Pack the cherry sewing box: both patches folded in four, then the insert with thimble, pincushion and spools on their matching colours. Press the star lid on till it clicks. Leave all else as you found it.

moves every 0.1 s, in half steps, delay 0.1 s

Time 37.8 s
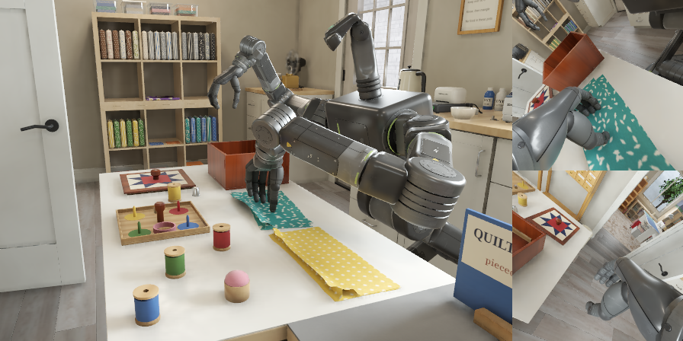C515 R477536605500600500407500464046t515516624i521578625m504577625r488578622l473580609e530539665 L512580476499600500516500401046t515484625i521423625m504423625r487422622l472420609e575553411

Li500500501
hold
Lm501500501
Lt500499499
L501506498503500499500i500499500
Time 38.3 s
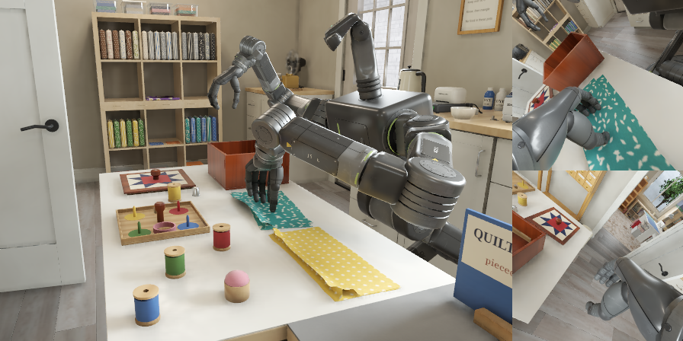C515 R477537605500600500407500464046t515516624i521578625m504577625r488578622l473580609e530539665 L512580476499600500516500401046t515484625i521423626m504423625r487422622l472420609e575553411

hold
Lt500499500m499500500
L504504498500500500500i500499500
Lm499500500
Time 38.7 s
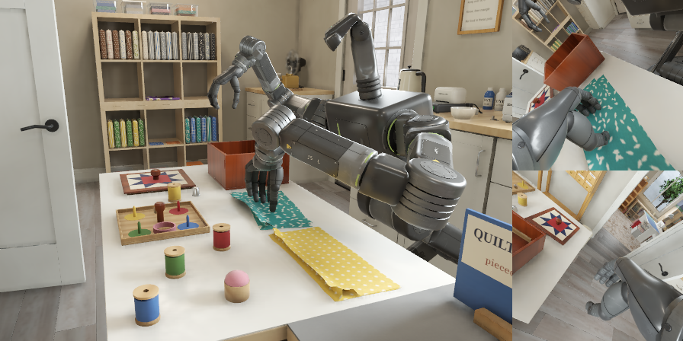C515 R477537605500600500407500464046t515516624i521578625m504577625r488578622l473580609e530539665 L512580476500600502516502401046t515484624i521423625m504423625r487422622l472420609e575553411

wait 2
Lt500496501i500505500m500505500r500506500l500505500
hold
Li500505500m500505500r500506500l500505500
Lt500495500i500505500m500505500r500506500l500505500
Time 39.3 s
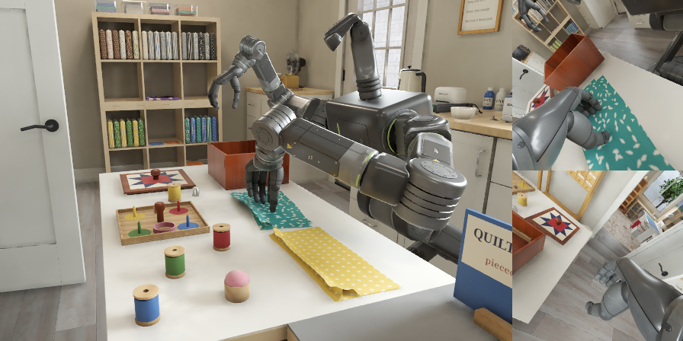C515 R477536605500600500407500464046t515516624i521578625m504577625r488578622l473580609e530539665 L512580476499600501516502401041t515483625i521426625m504426625r487426622l472424609e576553411

L502506501t500494500i500505500m500505500r500506500l500505500
Li500505500m500505500r500506500l500505500
Lt500493500i500506500m500505500r500506499l500505500
Lt500492499i500506500m500505500r500506499l500505500
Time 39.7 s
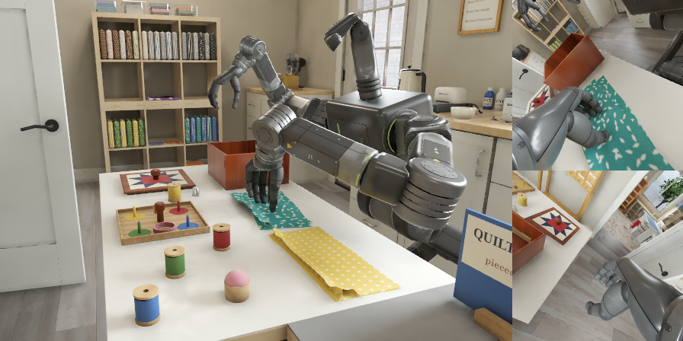C515 R477536605500600500407500464046t515516624i521578625m504577625r488578622l473580609e530539665 L512580475499600501516501401034t515481625i521432626m504432625r487433622l472430609e576553411

Lt500492499i500506500m500505500r500506500l500505500
Lt501492500i500506500m500505500l500505500
Lt501494500i500506500m500505500r500505500l500505500
Lt501494500i500507500m500505500r500506500l500505500
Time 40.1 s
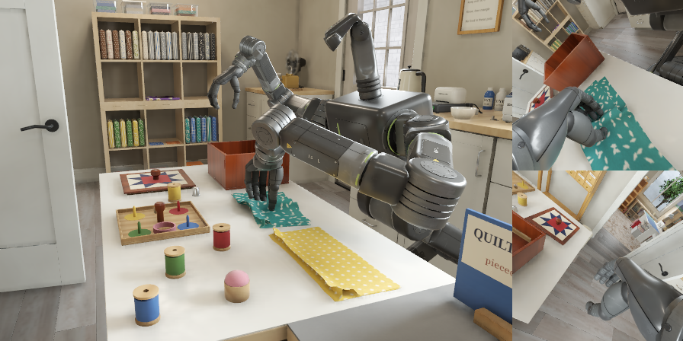C515 R477537605500600500407500464046t515516624i521578625m504577625r488578622l473580609e530539665 L512580476499600502516502401020t514474625i521439626m504439625r487441622l472437609e576553411

Lt501493500i500507500m500506500l501506500
Lt500493500i500507500m500506500r500505500l501506500
Lt500493500i500508499m500506500r500506500l500506500
Lt500493500i500509498m500506500r500506500l500505500
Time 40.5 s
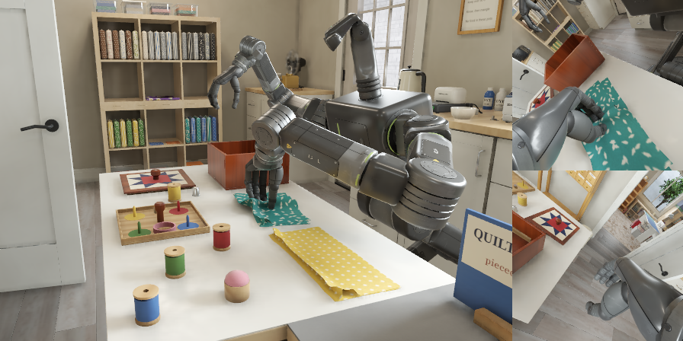C515 R477537605500600500407500464046t515516624i521578625m504577625r488578622l473580609e530539665 L512580476499600502516502401006t515468625i521446627m504446626r487448622l473444609e576553411

Lt500492499m500506499l500505500
Lt500496499i500502499m501502499l500504500
Lt502480493i499510496m501506497
Lt504466485i498517492m501510495
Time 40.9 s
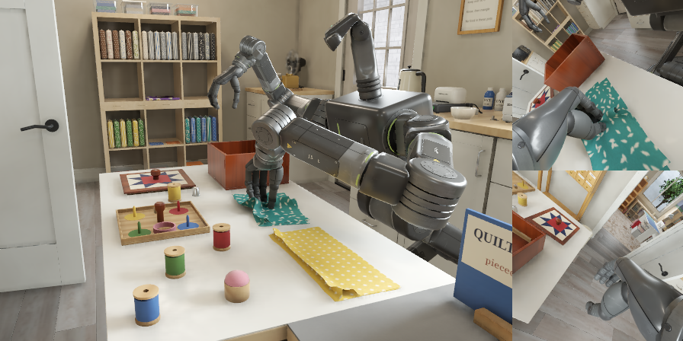C515 R477536605500600500407500464046t515516624i521578625m504577625r488578622l473580609e530539665 L512580476499600502516502401001t515466626i521451625m503449626r487452622l472450610e576553411

Lt506457477i497522488m501513493
Lt506458478
hold
Li497523488
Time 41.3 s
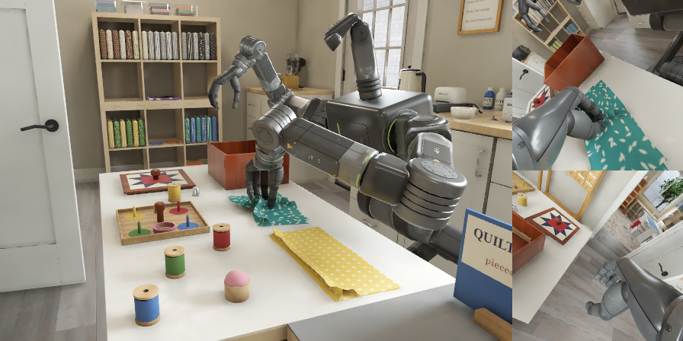C515 R477536605500600500407500464046t515516624i521578625m504577625r488578622l473580609e530539665 L512580476499600502516502401000t514463625i521451625m506451625r487453622l472451609e576553411

L501496498
L501476498
L502458501
L502446504
